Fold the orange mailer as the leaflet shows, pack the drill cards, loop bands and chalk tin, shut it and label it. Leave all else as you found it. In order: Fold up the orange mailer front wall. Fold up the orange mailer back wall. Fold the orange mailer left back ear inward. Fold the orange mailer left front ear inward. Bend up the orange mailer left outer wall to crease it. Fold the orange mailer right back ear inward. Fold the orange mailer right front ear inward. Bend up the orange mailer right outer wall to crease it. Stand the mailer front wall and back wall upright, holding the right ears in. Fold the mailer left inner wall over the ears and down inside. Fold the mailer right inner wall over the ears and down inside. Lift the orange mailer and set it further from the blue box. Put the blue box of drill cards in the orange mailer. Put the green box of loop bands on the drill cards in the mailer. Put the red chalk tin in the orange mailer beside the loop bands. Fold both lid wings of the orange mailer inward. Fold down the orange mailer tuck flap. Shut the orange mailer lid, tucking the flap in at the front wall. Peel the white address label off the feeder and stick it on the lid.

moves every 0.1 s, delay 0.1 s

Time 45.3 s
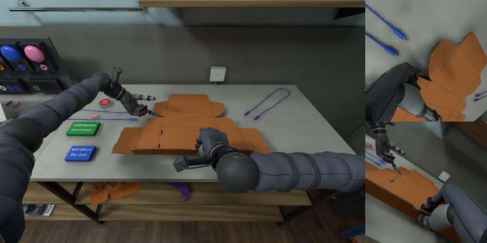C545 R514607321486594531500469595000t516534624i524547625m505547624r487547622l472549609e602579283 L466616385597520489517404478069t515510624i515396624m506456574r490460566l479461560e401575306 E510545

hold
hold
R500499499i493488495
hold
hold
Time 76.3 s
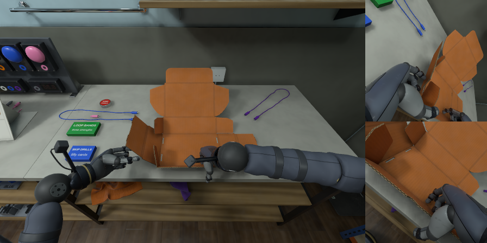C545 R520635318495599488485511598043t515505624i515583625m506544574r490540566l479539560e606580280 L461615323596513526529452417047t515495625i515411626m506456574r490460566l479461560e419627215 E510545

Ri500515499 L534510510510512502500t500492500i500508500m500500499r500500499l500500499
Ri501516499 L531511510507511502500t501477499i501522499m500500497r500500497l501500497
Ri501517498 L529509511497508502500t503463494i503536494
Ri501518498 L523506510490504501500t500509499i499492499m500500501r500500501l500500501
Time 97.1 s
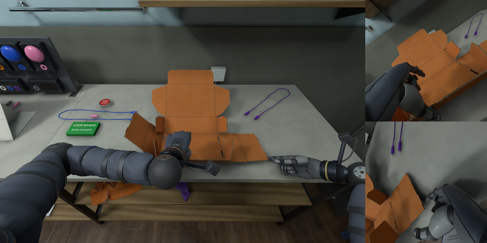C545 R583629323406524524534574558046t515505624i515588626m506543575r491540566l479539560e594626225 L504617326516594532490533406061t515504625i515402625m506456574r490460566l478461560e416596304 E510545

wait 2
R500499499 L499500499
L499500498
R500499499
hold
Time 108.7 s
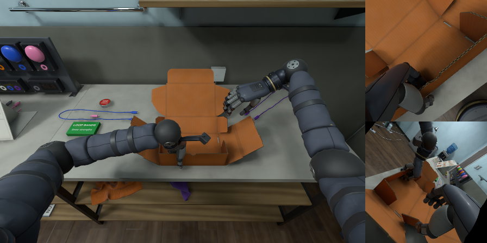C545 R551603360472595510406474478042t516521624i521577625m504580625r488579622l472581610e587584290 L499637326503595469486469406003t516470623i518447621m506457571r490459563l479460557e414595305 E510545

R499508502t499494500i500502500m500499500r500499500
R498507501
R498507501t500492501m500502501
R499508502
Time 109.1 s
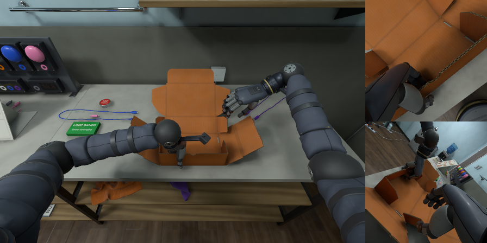C545 R550606360472595510406474478045t515518624i521577625m504577625r488578622l472580609e586585289 L499637326503595469486469406003t516470623i518447621m506457571r490459563l479460557e414595305 E510545

R499508502
R499507502501500500500
R499506501
R499506501
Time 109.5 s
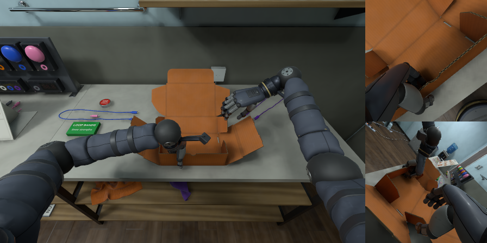C545 R550609360471595511406474478047t515516624i521578625m504578625r488578622l472580609e586587289 L499637326503595469486469406003t516470623i518447621m506457571r490459563l479460557e414595305 E510545

R499506502
R499506502
R499507502t500504500i500499500m500499500r500498500l500498500
R498510502t501513498i500494499m500497499
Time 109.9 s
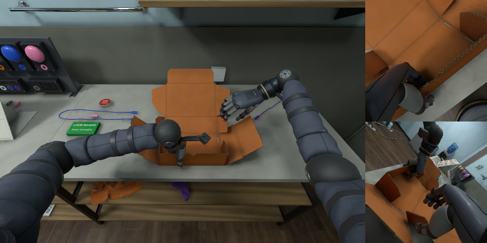C545 R549611360472595511406475478047t515516624i521578625m504578625r488578622l472580609e586588289 L499637326503595469486469406003t516470623i518447621m506457571r490459563l479460557e414595305 E510545

R497513502t500502500i500499500m500499500r500496500l500497500
R496514502t501513497i500493499m500495499
R496514503t499499501i500498501m500497500r500497500l500498500
R496514503i500497501m500496500r500497500l500497500
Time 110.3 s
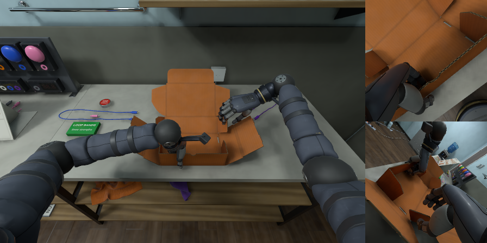C545 R548616361472595511406475478031t516527623i521572624m504574625r488574622l472577609e584589288 L499637326503595469486469406003t516470623i518447621m506457571r490459563l479460557e414595305 E510545

R496515503t499497502i500497501m500496501r500495500l500496500e499501500
R496516503m500496500l500496500
R497512503t501511498i500494499
R498507502t500501500i500499500
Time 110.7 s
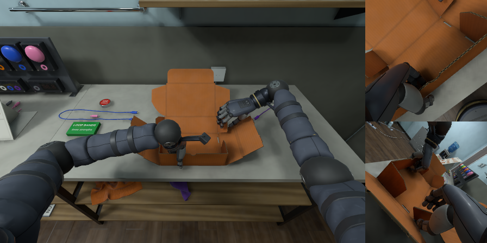C545 R546622361472595511406475478030t515525625i521569626m504569625r488569622l472572609e583590289 L499637326503595469486469406003t516470623i518447621m506457571r490459563l479460557e414595305 E510545

Rt500498500
hold
Rt500504500i500495500m500496500r500495500l501495500
Rt500505500i500494500
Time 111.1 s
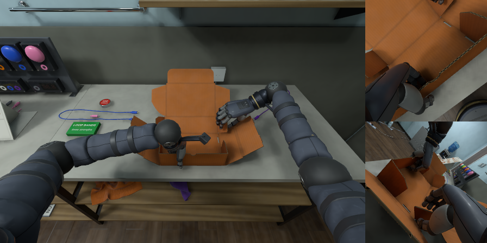C545 R546623362472595511406475478028t515526624i521568626m504569625r488569622l472571609e583590289 L499637326503595469486469406003t516470623i518447621m506457571r490459563l479460557e414595305 E510545

Rt500505500i500494500m500496500r500495500l500495500
Rt500504500i500494500m500496500r500495500l500495500
Rt500504500i500494500m500496500r500495500l500494500
Rt500504500i500494500m500496500r500495500l500494500
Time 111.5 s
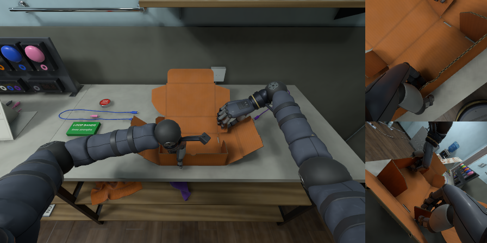C545 R546623362472595511406475478016t515531624i521561626m504564625r488563622l472565610e583590289 L499637326503595469486469406003t516470623i518447621m506457571r490459563l479460557e414595305 E510545

Rt500504500i500494500m500496500r500495500l500494500
Rt500505500i500494499m500496500r500495500l500494500
Rt500505500i500495499m500496500r500495500l500494500
Rt500503500i500498500m500495500r500495500
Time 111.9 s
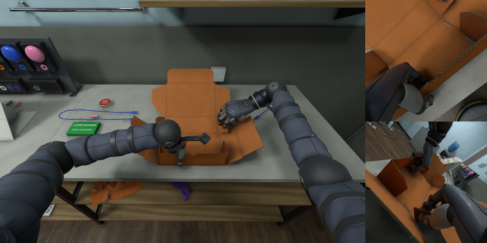C545 R546623362472595511406475478004t515537625i521553626m504558625r488555622l472556610e583590289 L499637326503595469486469406003t516470623i518447621m506457571r490459563l479460557e414595305 E510545

Rt500500499m500495500
R500501501m500495500
Rt500510497i500494498m500499499r500498499l500496500
Rt502527490i499486494m500496497r500497498
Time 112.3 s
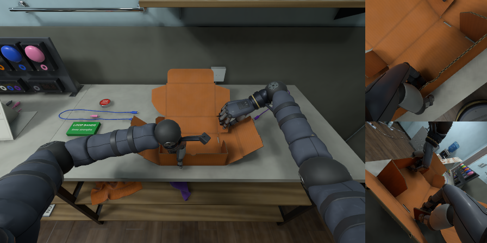C545 R546623362472595511406475477001t515536624i521552626m504552625r488552622l472553610e583590289 L499637326503595469486469406003t516470623i518447621m506457571r490459563l479460557e414595305 E510545

Rt505540480i498479490m500493495r501495498
Rt506542476i497476488m500491495r501494497l502497499
R499502499503502498500i497476487
R497503494509505496500i497475487m501491495l502496498
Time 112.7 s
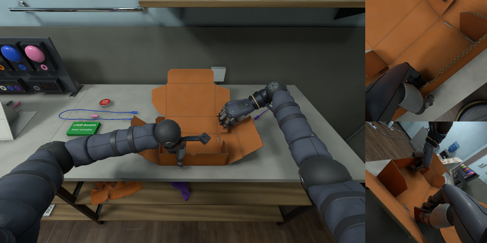C545 R546623361472595512406475477000t515540624i521552626m503552624r488552622l472551610e583590289 L499637326503595469486469406003t516470623i518447621m506457571r490459563l479460557e414595305 E510545

R495504490513507494500
R494505489515508493500
R494505490515508494500
R494506490515509495500
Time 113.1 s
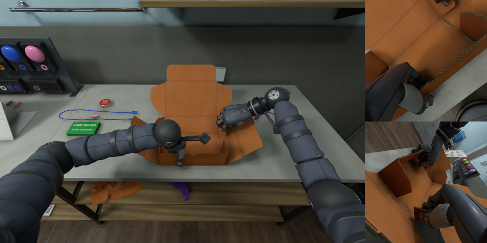C545 R544624358483593533402489483000t515540624i521551626m504552624r487551622l471550610e589601278 L499637326503595469486469406003t516470623i518447621m506457571r490459563l479460557e414595305 E510545

R494507491515509495500
R494508491515509496500
R495509492515509497500
R494510492515509497500
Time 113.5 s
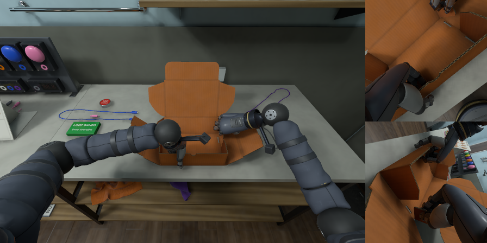C545 R541626354495584555400499493000t515540624i521551626m504552624r487552622l471550610e593611266 L499637326503595469486469406003t516470623i518447621m506457571r490459563l479460557e414595305 E510545

R496510492516507498500
R498511493517504500500
R500513493518501501500
R502515493518499501500
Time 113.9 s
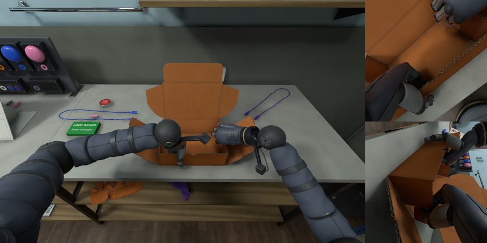C545 R540629351502570571400502501000t515540624i521551626m504552624r487552622l471550610e594618253 L499637326503595469486469406003t516470623i518447621m506457571r490459563l479460557e414595305 E510545

R502513495513499500500
R502508498506500500500m501492496l504497499
R501506500
hold
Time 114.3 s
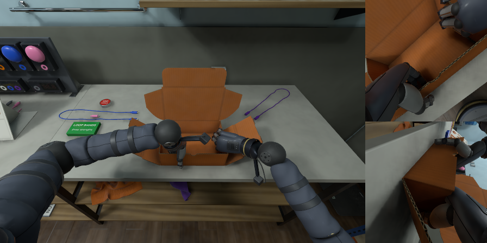C545 R540631349502556583400502501000t515540624i521552626m504552624r487551622l472551610e596622243 L499637326503595469486470406003t516470623i518447621m506457571r490459563l479460557e414595305 E510545

hold
R501507500501499501500 L500503500
R501507499500499501500l501496498 L500499500
L500499501t499500501i498492503m500500501l500501501
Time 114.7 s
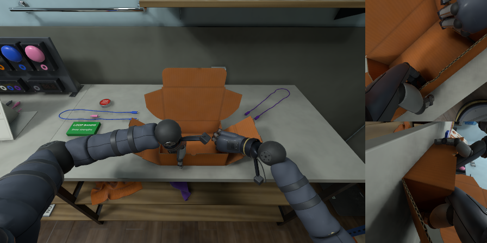C545 R540631349502557582400502501000t515540624i521551626m504552624r487551622l473551610e596622243 L499636326503595468487469406004t516470623i517445622m506457571r490459563l479460557e414595305 E510545

Lt499504501i498490502m500500502r500500502l500500502
Lt499505501i498488502m500500502l500501502
R501507500501500501500 Lt500505501i498488503m500500502r499500502l500500502
Li498488503m500500502
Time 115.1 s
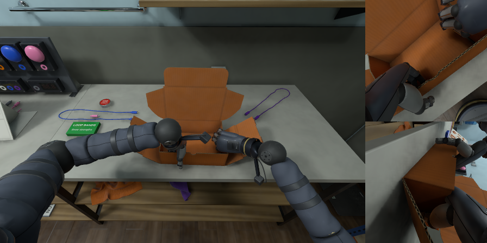C545 R540631349502558582400502501000t516540624i521552626m504552624r488551621l472550609e596621243 L499636326503595468486469406010t515473624i516440623m506457573r490459565l479461559e415594305 E510545

Rt505540476i497474486 L499499501i498486503r500501501l500500501
L499484503i498485503
L500469504i498486502r500501501e502484510
L501464503i499498500
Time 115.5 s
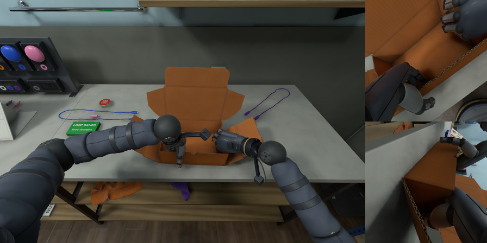C545 R540631349502558581400502501000t515540624i521552626m504552624r488551621l472549609e596622243 L499631326503595468487469406019t515476624i515427626m507457575r490460566l479461560e415593306 E510545

L501467501i500505499
L501470501i501506499
L499472501499502500500
L495482501495507499500i500502500
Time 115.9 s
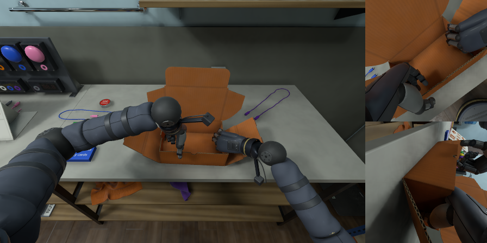C545 R540632349502558581400502501000t515540624i521552626m504552624r488551621l472549609e596622243 L499618327503595469487469406018t515476625i515429626m507457574r490460567l478461560e416587310 E510545

L490492503492512498500
L486496504491515497500
L485496503491516496500
L485495502492515495500
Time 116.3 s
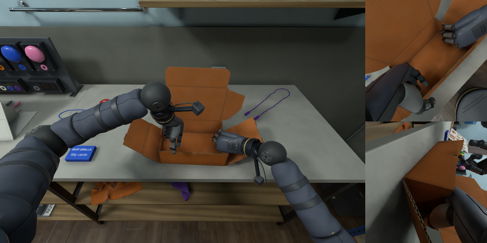C545 R540632349502558581400502501000t515540624i521552626m504552624r488551621l472549609e596622243 L494612327499591458468460414017t515476625i515431626m507457574r490460567l478461560e412584310 E510545

L484495502493515493500
L483496502494515492500
L482496502495515491500
L481496502496515491500
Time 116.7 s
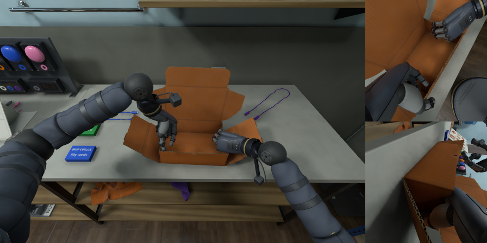C545 R540632349502558581400502501000t516540624i521552626m504552624r488551621l472549609e596622243 L486610327497586450446456428017t515476625i515431626m507457574r490460567l478461560e404583306 E510545

L481497502497515490500
L480497503498514489500
L479497504500513488500
L478497505502513487500
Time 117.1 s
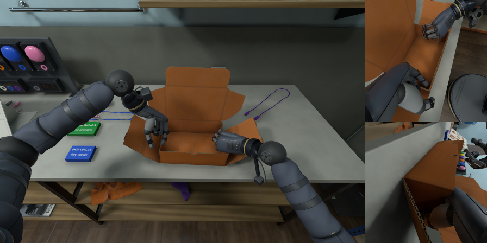C545 R540632349502558581400502501000t516540624i521552626m504552624r488551621l472549609e596622243 L478608328500585447425465444017t515476625i515431626m507457574r490460567l478461560e397583300 E510545

L478496505503512486500
L477495506504511486500
L476495507506510486500
Ri497473485m501493497r501496498 L475495507508509487500
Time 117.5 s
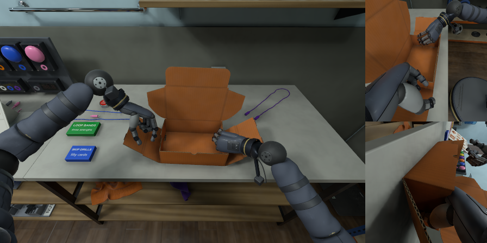C545 R540632349502558581400502501000t516540624i521552626m504552624r488551621l472549609e596622243 L468606331509587451411485457017t515476625i515431626m507457574r490460567l478461560e389584293 E510545

L474496507509508487500
L474497507510507487500
L475498508511506487500
L476499508512505488500e485494481
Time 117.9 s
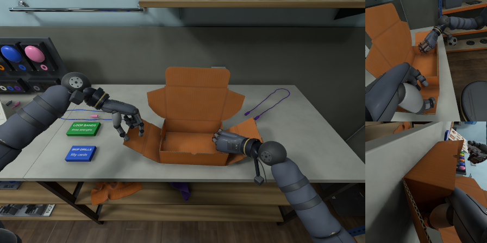C545 R540632349502558581400502501000t516540624i521552626m505552625r488551621l472549609e596622243 L457604334522590462406509467017t515476625i515431626m507457574r490460567l478461560e382583284 E510545

L476501508513505489500
L476502508515504489500
L477505508515502490500
L478506508515501491500
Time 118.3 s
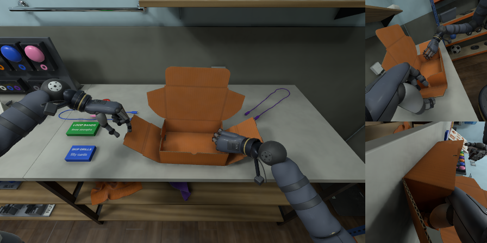C545 R540631349502558581400502501000t516540624i521552626m505552625r488551621l472549609e596621243 L447604338536591480408531477017t515476625i515431626m507457574r490460567l478461560e376581276 E510545

L478507508516501492500
L479507508517500493500
L479507508517500493500
L479507507517499494500
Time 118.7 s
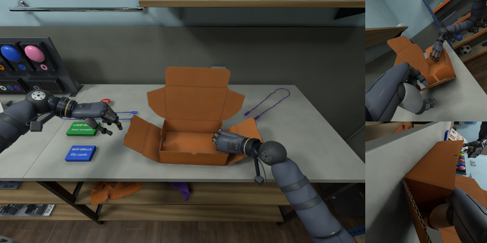C545 R540631349502558581400502501000t516540624i521552626m505552625r488551621l472549609e596621243 L438607342547588502413547487017t515476625i515431626m507457574r490460567l478461560e372580268 E510545

L479507507517499495500
L479506507517498496500e498505485
L480505507516498497500e499506486
L488503504510499499500
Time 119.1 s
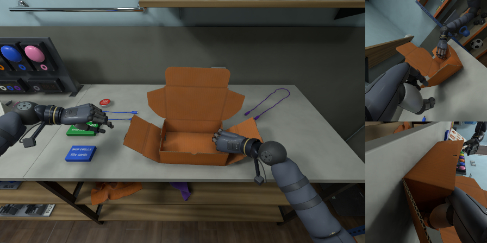C545 R540632349502558581400502501000t516540624i521552626m505552625r488551621l472549609e596622243 L429609346553581525417555498017t515476625i515431626m507457574r490460567l478461560e371583261 E510545

hold
Rt505539477i497472485r500497499 L500500501501500500500
hold
hold
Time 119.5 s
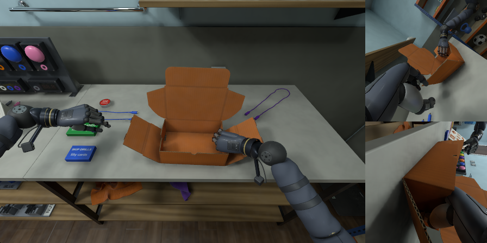C545 R540631349502558581400502501000t516540624i521552626m505552625r488551621l472549609e596621243 L426610347554579531417556501017t515476625i515431626m507457574r490460567l478461560e371584259 E510545

hold
Lt500503501i500495501m499500504
Lt500514502i500483502m499495521r500502511l501501504
Lt500527500i503473500m498473542r499492537l501500525
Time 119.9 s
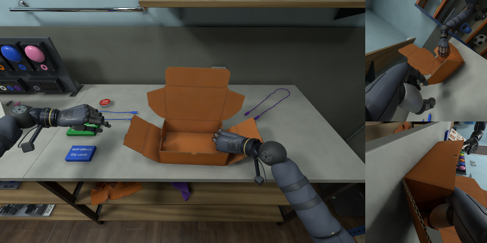C545 R540631349502558581400502501000t516540624i521552626m505552625r487551621l472549609e596622243 L426610347554579530417556501021t515478625i515427626m506457578r490461567l479461560e371584259 E510545

Lt500531498i503475498m496448543r496455553l497476545
Lt500522497i506481497m498450525r498432538l492442538
Li504490498m501466507l493439514
Lm501483500r501479499l497465497
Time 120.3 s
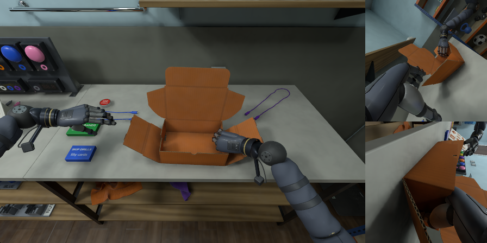C545 R540631349502558581400502501000t516540624i521552626m505552625r487551621l472549609e596622243 L426610347554579530417556501095t515510624i520396625m503405626r487407623l473420610e371584259 E510545

Lr500493499l500486494
L501501501t500497501i500504501m500504499r500503500l500503501
R500507500500499500500 L503503501t500488501i500512501m500512500r500511500l500509504
R500508500499499500500 L504505502t500485501i500514501m500512500l500507503
